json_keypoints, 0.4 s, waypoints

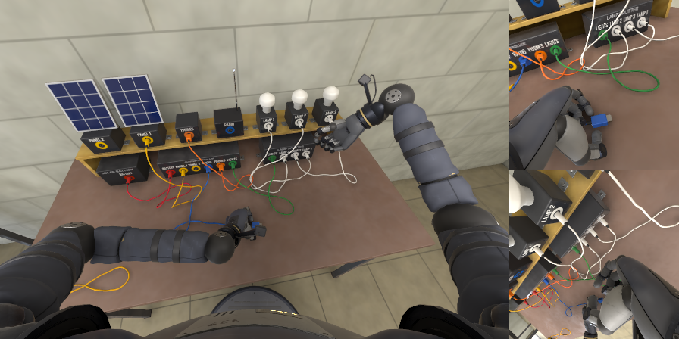R 565 -181 231, -17 95 -26, 28 -20 -94, 7, tips 18 31 106, 18 63 108, 6 44 74, -10 41 66, -21 39 59. L 379 5 -2, 6 -42 -91, -99 -15 0, 16, tips 17 -25 107, 17 -68 108, 7 -44 70, -10 -41 61, -22 -40 56. Base. Head 0 53. Camera 125 0 656, 61 0 -80, 0 -100 0
{"right": {"points": [585.7, -295.3, 261.8, 561.1, -178.5, 243.7, 568.6, -184.0, 218.3], "thumb": [18.0, 31.5, 106.1], "index": [17.7, 63.1, 107.7], "middle": [6.4, 43.9, 74.3], "ring": [-9.9, 40.6, 65.5], "little": [-21.4, 39.0, 59.5]}, "left": {"points": [370.8, 55.0, 106.9, 360.7, 2.4, -2.0, 396.4, 7.9, -2.0], "thumb": [17.2, -24.9, 106.5], "index": [17.4, -68.4, 108.0], "middle": [6.6, -43.6, 69.9], "ring": [-9.7, -41.5, 61.4], "little": [-21.6, -39.7, 55.6]}, "base": [0.0, 0.0, 0.000], "head": [0.000, 0.920]}

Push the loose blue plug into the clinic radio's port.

{"right": {"points": [585.7, -295.3, 261.8, 561.1, -178.5, 243.8, 568.6, -184.0, 218.2], "thumb": [18.1, 31.4, 106.1], "index": [17.9, 62.9, 108.4], "middle": [6.3, 44.1, 74.5], "ring": [-9.9, 40.6, 65.7], "little": [-20.8, 39.2, 59.2]}, "left": {"points": [370.4, 60.3, 129.7, 359.8, 7.8, 20.8, 395.6, 13.0, 20.8], "thumb": [17.1, -24.7, 106.4], "index": [17.3, -68.6, 108.1], "middle": [6.6, -43.6, 73.4], "ring": [-9.7, -41.4, 63.4], "little": [-21.6, -39.8, 58.5]}, "base": [0.2, 0.0, -0.001]}
